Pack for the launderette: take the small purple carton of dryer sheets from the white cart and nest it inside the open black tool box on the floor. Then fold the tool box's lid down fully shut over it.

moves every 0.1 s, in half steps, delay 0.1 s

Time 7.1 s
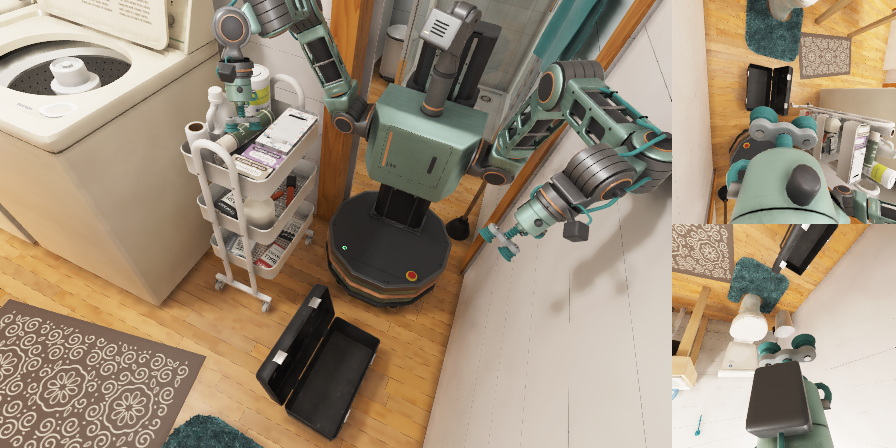C550 R460617410507593464596503528040e485585494 L582620343449585487425464555040e627582418

hold
R500496500 L500496500
R500488500e500488500 L500488500e500488500
R500476500e497476501 L500478500e497474501
R502464501e497464501 L500466500e497464501
R502456501e503458499 L499456502e503460499
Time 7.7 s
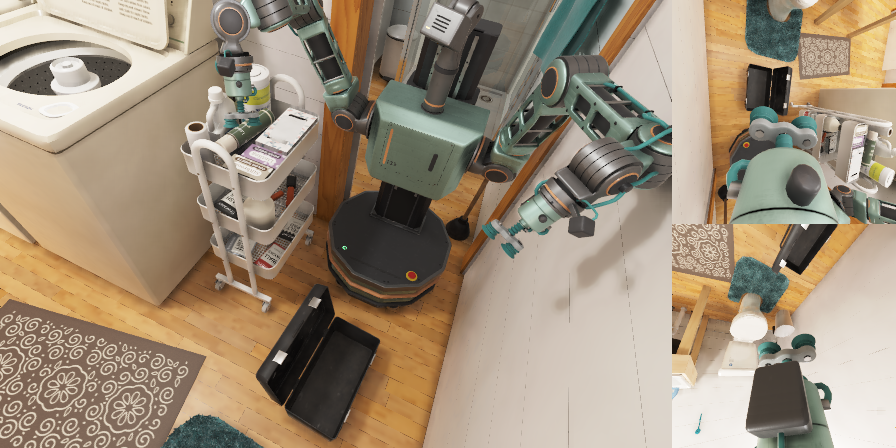C550 R460612410507593464596503528040e485580494 L582615343449585487425464555040e627578418

R500448500e509456496 L500448500e506460497
R500450500e507456495 L502450501e506460497
R500456500e504458498 L503456499e503460499
R500460500e500460500 L500460500e500460500
R500464500e496462502 L500464500e497460501
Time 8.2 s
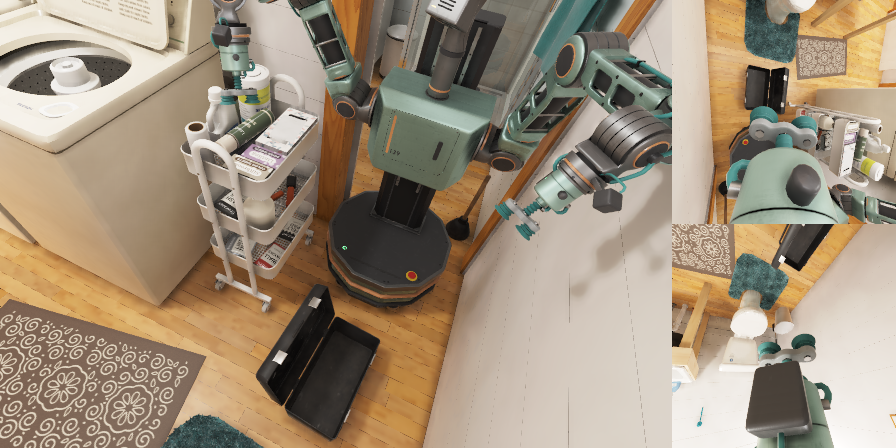C550 R460599410507593464596503528040e487568493 L582602343449585487425464555040e628566417

R500462500e497462501 L500462500e499460502
R500460500e500460500 L500458500e500460500
R500458500e502458501 L500458500e500460500
R500458500e500460500 L500460500e500460500
R500460500e499460502 L500460500e500460500
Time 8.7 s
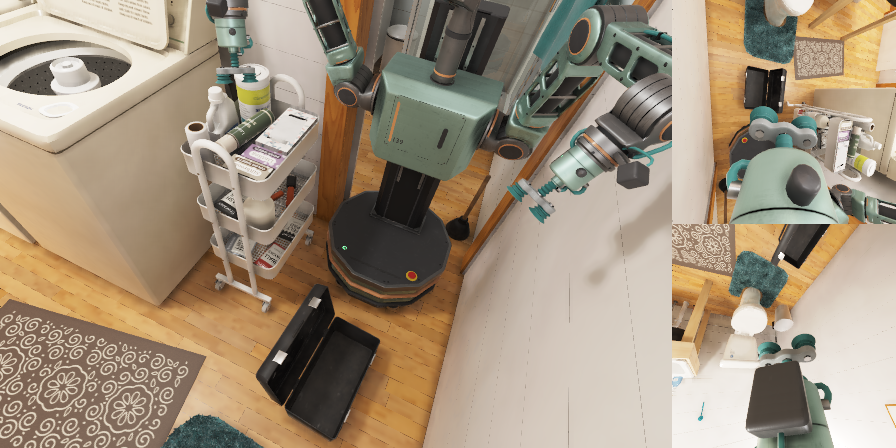C550 R460589410507593464596503528040e487559493 L582592343449585487425464555040e628557417

R500464500e496460502 L500462500e499460502
R499462502e497460501 L500462500e499460502
R499460502e500460500 L500460500e500460500
R500460500e500460500 L500460500e500460500
R503460499e497460501 L502462501e497460501
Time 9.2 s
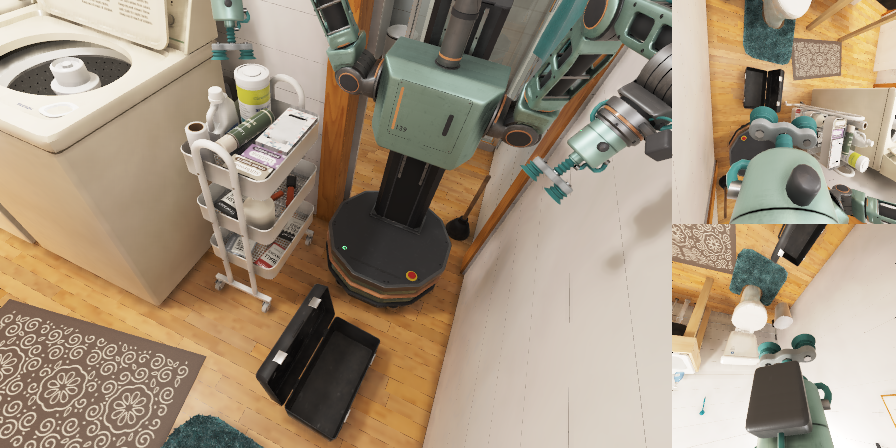C550 R460577410507593464596503528040e487546493 L582579343449585487425464555040e628544417

R500468500e493464505 L502468501e494458503
R499482502e490474506 L500480500e494468503
R500492500e495488504 Le496486502
hold
hold
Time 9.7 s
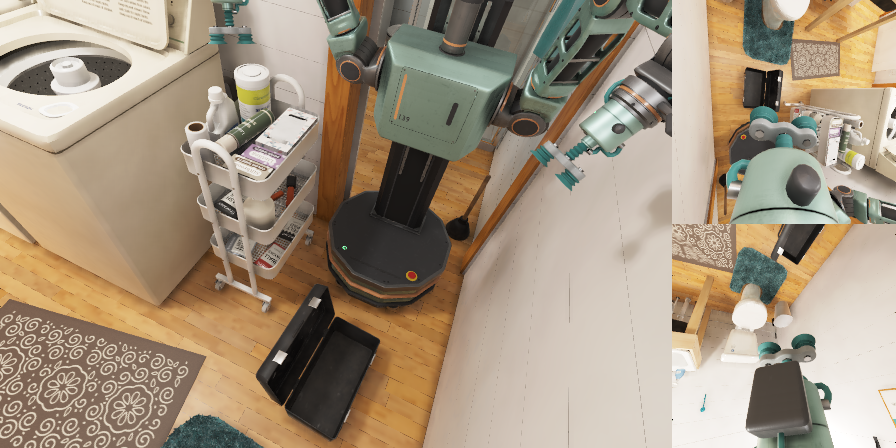C550 R460572410507593464596503528040e485540494 L582575343449585487425464555040e627537418

hold
hold
R499500502
R497506501501496503500
R493520496506486510500
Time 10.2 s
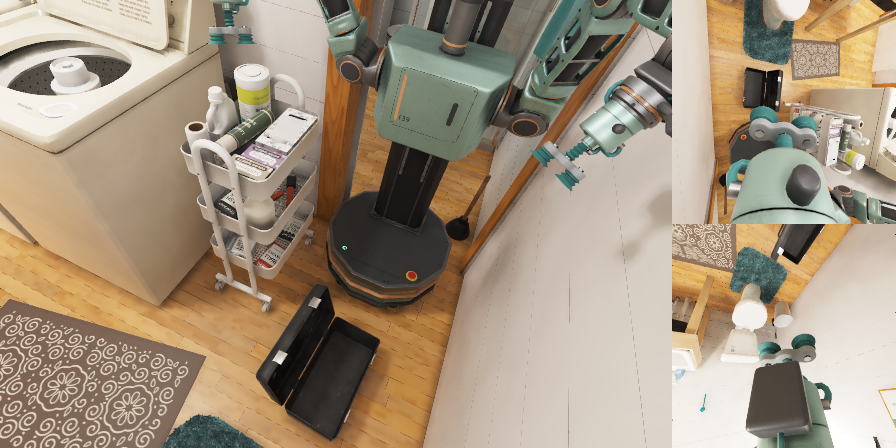C550 R460573410507593465596504529040e485540494 L582575343449585487425464555040e627537418

R488540493510474519500
R482562492515460530500
R476584498521444535500e519494479
R472602505526430536500e526492476
R470614515531420534500e529492470
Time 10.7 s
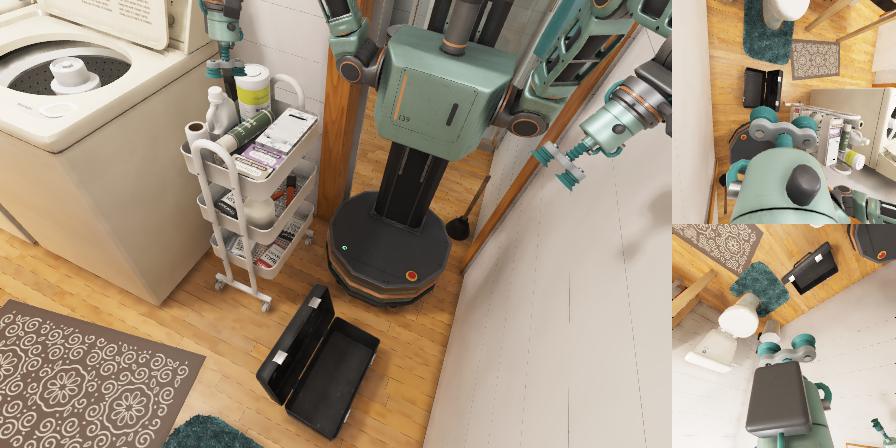C550 R454592409493598481569518570040e489539488 L582575343449585487425464555040e627537418

R471624530536410530500e531494467
R476630546538404522500e532496465
R484630564539400513500e534496464
R494622582537402503500e538496466
R506610594533408496500e538498466
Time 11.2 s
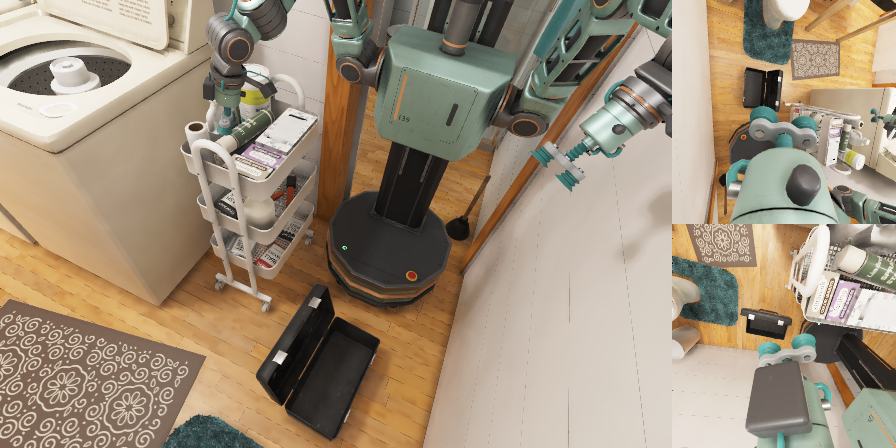C550 R448628424482598505484492598040e498538478 L582575343449585487425464555040e627537418

R519596596526414487500e537500468
R529580595521422484500e534500469
R534566589514432483500e533502471
R538550578508444482500e529504473
R539536561505456484500e525504480
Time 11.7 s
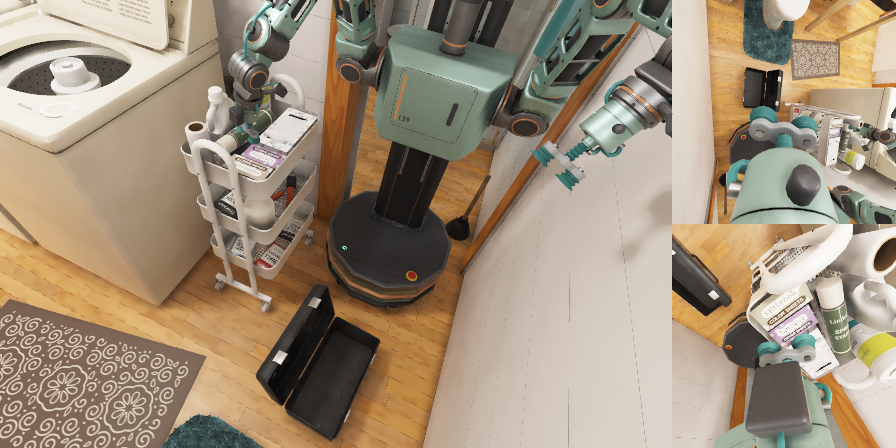C550 R455648447489599511426484565040e506538471 L582575343449585487425464555040e627537418

R535524548501466487500e521502484
R527516534499476490500e514502487
R515508518500486496500e507500492
R505504507501494498500e502500497
hold
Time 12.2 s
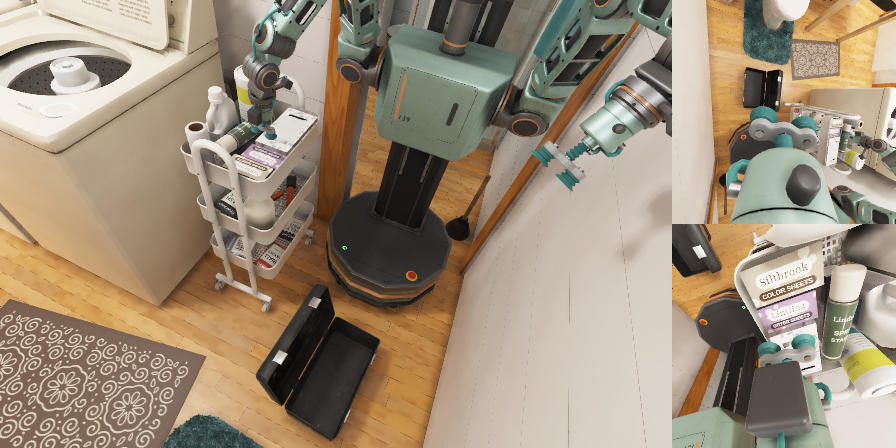C550 R462653457495599510411491545040e511538467 L582575343449585487425464555040e627537418

R500500500
hold
R500500500500500500460
R497512505497498498500
R495528513493498496500
R491544520491498495500
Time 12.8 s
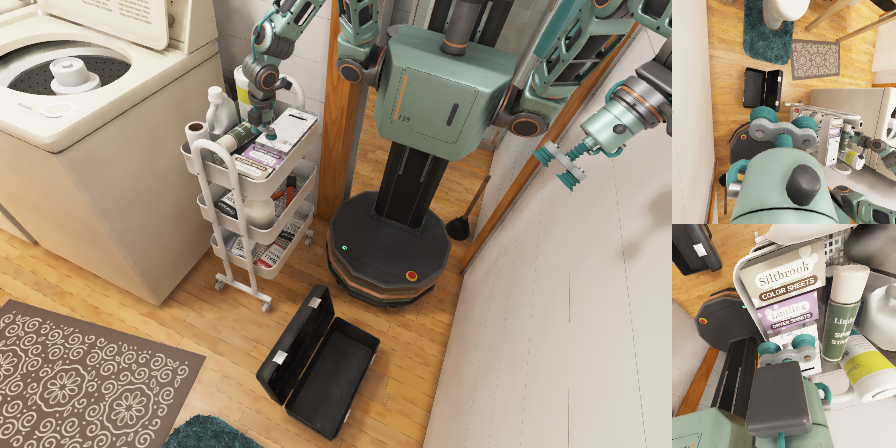C550 R461656458496600507411494544000e507539468 L582575343449585487425463555040e627537418

R489554524491498495500
R490560522490498497500
R493562517490496497500
R497558510
R498552503
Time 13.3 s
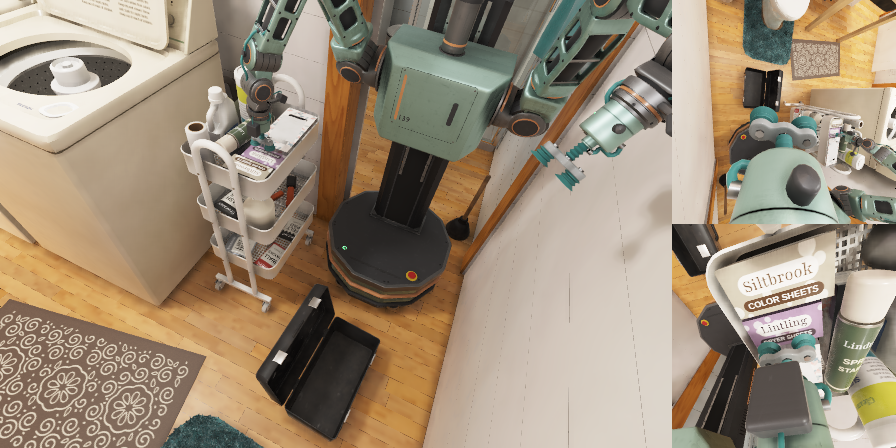C550 R459672463500600500409500542000e488547466 L582575343449585487425464555040e627537418

R500540500
R501528498
R503514499
R502504501
hold
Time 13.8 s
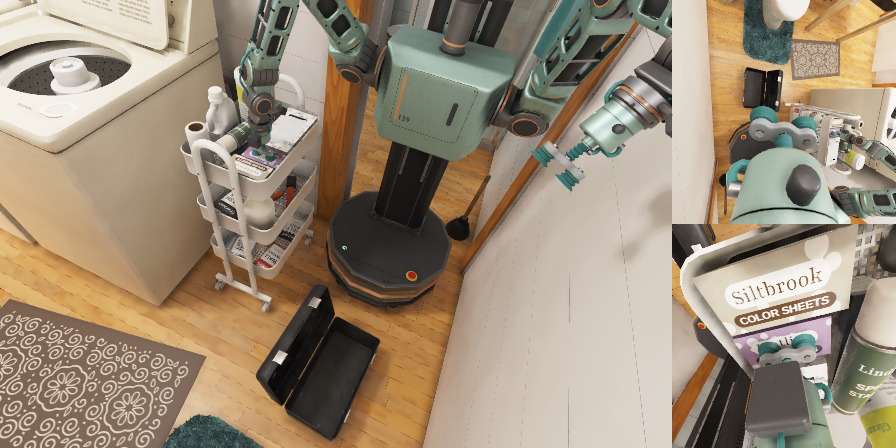C550 R459679463500600500409500542000e483552463 L582575343449585487425464555040e627537418

hold
R500478500
R500456500
R500438500
R500424500
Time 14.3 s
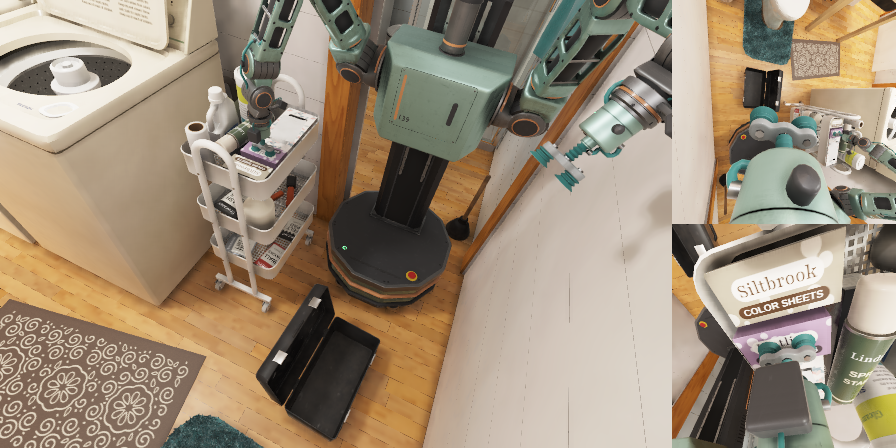C550 R459673463500600500409500542000e487548465 L582575343449585487425464555040e627537418

R500412500
R500404500e587458529
R501400498e603472502
R506406485500496500500e602490480
R520446449496490495500e567504467
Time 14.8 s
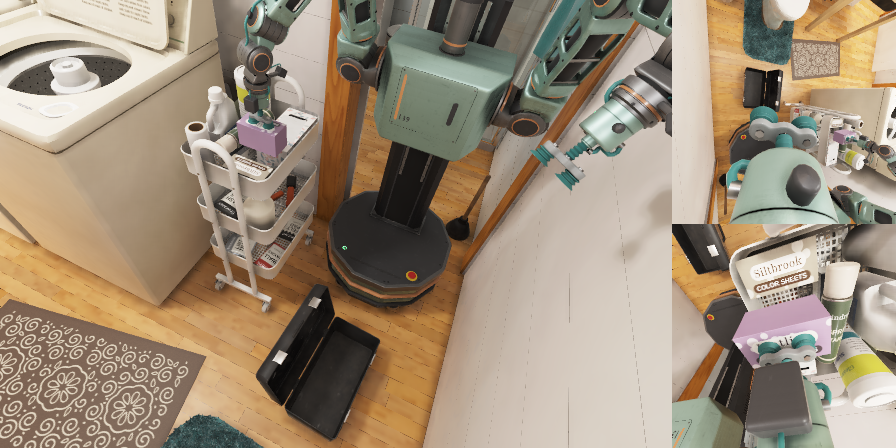C550 R460645462500600500409500541000e515536471 L582575343449585487425464555040e627537418

R534490416493484492500e523510467
R538516402492482491500e501512470
R539526400489482491500
R542530402489480491500
R545530401488480493500
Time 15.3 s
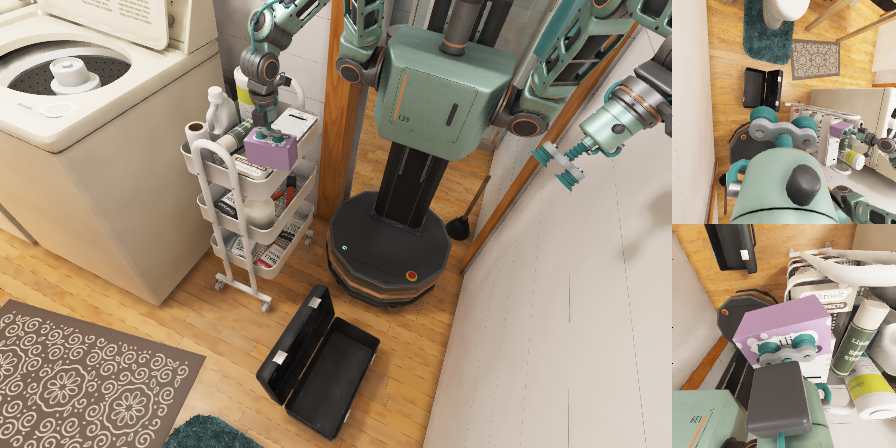C550 R470647436508599493404509525000e517540462 L582575343449585487425464555040e627537418

R543532400488482493500e476520470
R541534401488482493500e471522470
R540536403488482493500e476528461
R541536404488484493500
R546534404485486494500
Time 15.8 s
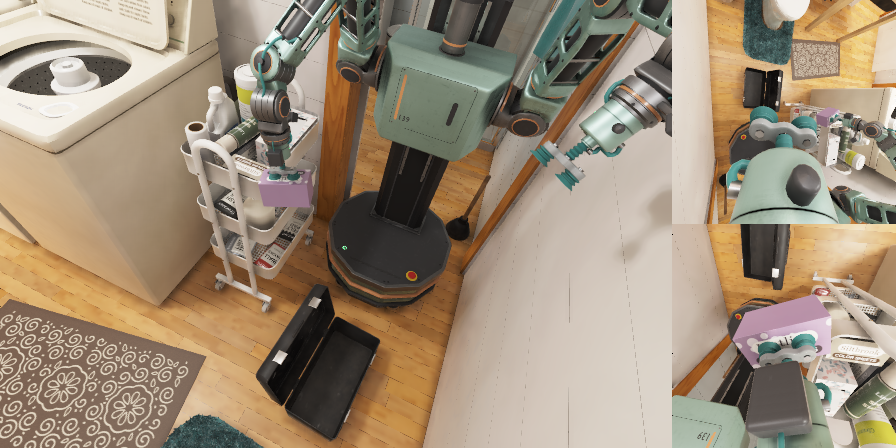C550 R482657409515598486402517507000e512547452 L582575343449585487425464555040e627537418

R548536405485488494500
R549538406482492494500
R552538410482496494500
R557538413481500493500
R561540415479506492500
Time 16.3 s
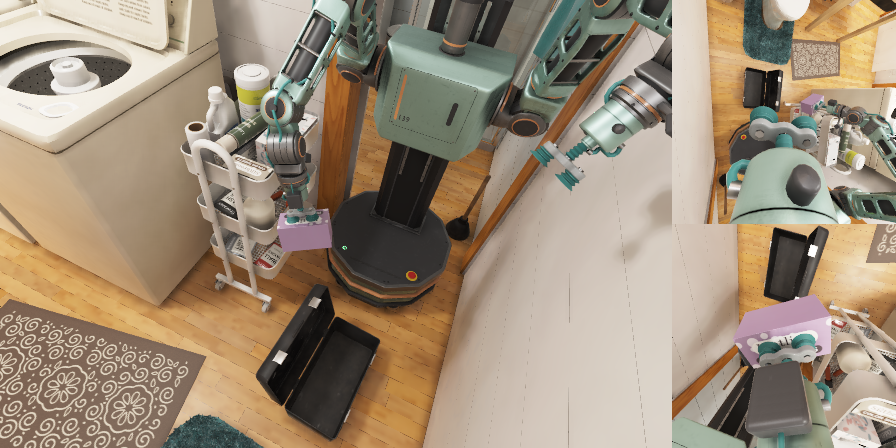C550 R496667384522594473402522497000e511558440 L582575343449585487425464555040e627537418

R565540420479512492500
R569542424478516490500e503540467
R575544430477524487500e496540470
R580542437477532484500e504540470
R579540451476536482500e497540473
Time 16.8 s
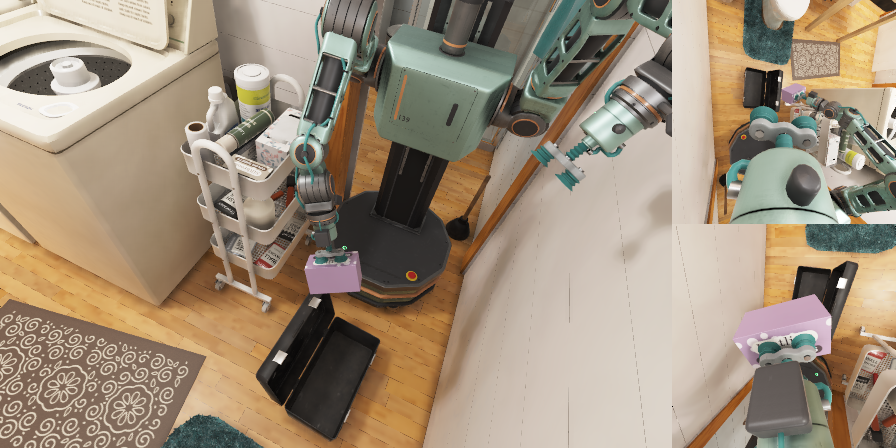C550 R516679364523584451406532510000e513569431 L582575343449585487425464555040e627537418

R575538462475538479500e491542476
R561528475479532481500e496536479
R542518487486524485500
R524510495492514491500
hold
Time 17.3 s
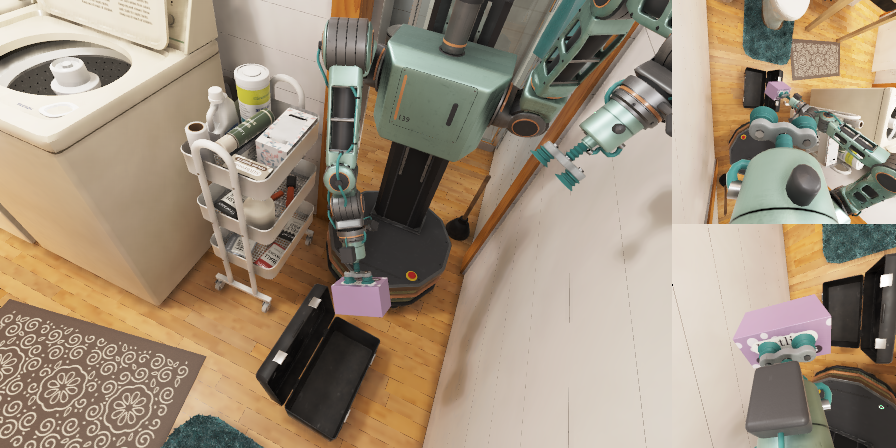C550 R530685358520572434416547526000e512576426 L582575343449585487425464555040e627537418

hold
hold
hold
R500504500 L500506500
R500512500e500512500 L500512500e500514500
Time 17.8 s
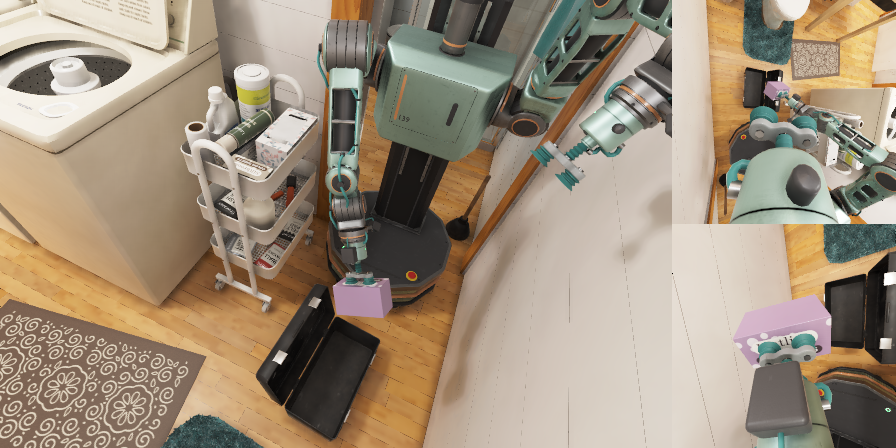C550 R530686358520571433416548526000e512577426 L582575343449585487425464555040e626537418

R500518500e501520503 L500520500e503524499
R500524500e501524503 L501526498e503528499
R500528500e500530500 L501530498e500532500
R500536500e500536500 L500536500e500538500
R500542500e498542499 L500542500e499540502
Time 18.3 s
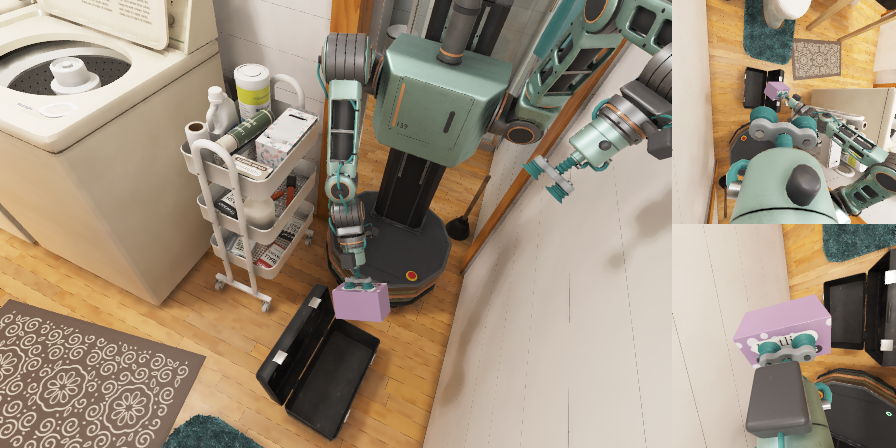C550 R530694358520571433416548526000e513585426 L582583343449585487425464555040e627546418

R500546500e499546497 L500546500e496538502
R500546500e499546497 L502546501e494538503
R500542500e498542499 L502544501e496540502
R500542500e498542499 L500542500e500542500
R500540500e500540500 L500540500e501540498
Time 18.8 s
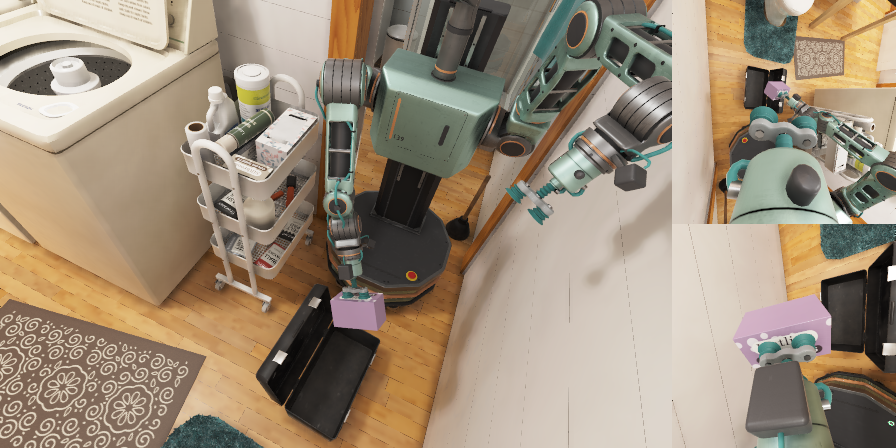C550 R530707358520571433416548526000e512598425 L582596343449585487425464555040e626557418

R500538500e500538500 L501540498e500540500
R500538500e500538500 L500540500e500540500
R500538500e499538502 L500538500e502540501
R500538500e500538500 L500538500e500540500
R500538500e500538500 L502538501e500540500
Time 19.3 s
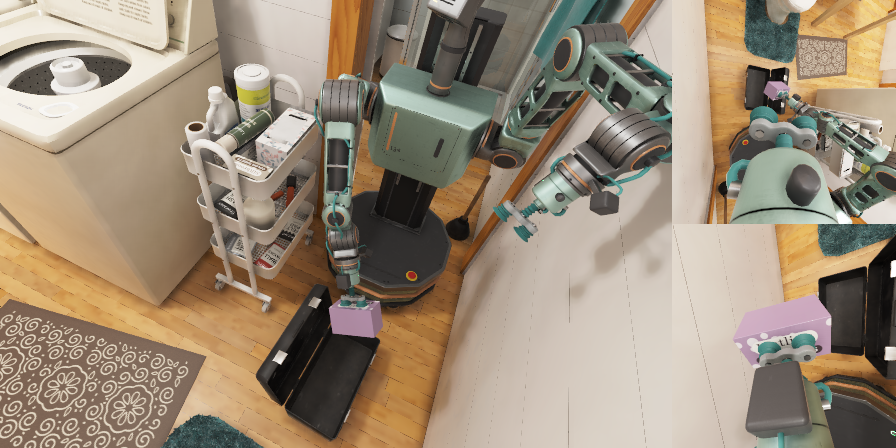C550 R530718358520571433416548526000e512609425 L582607343449585487425464555040e626568418

R500540500e500540500 L500540500e500540500
R500538500e500538500 L500540500e500540500
R500538500e499538502 L500540500e500540500
R500536500e499538502 L500536500e503540499
R500540500e500540500 L500540500e500540500
